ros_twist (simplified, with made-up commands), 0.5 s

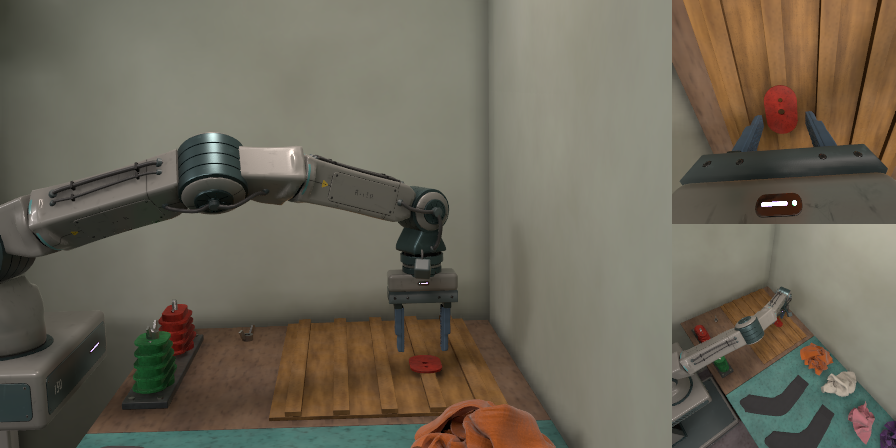R 731 73 51, -1 0 -100, -100 -1 1, 61. Base. Camera 605 -1321 478, -1 99 -16, 100 0 -3

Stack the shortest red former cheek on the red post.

twist: {linear: {x: 0.002, y: -0.002, z: -0.003}, angular: {x: 0.00, y: 0.00, z: 0.00}}
gripper: {position: 0.061}
cmd_vel: {linear: {x: 0.000, y: 0.000}, angular: {z: 0.000}}
